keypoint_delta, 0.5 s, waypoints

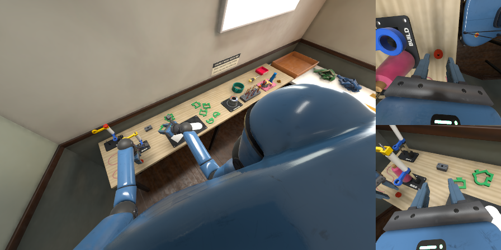R -175 737 465, -74 57 36, 44 0 90, 47. L -331 839 285, 1 100 0, 32 0 -95, 43. Base. Camera 895, 0 83 56, 100 0 0

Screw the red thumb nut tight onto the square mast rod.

R500500500 L499540500498500499498499499 B500500500
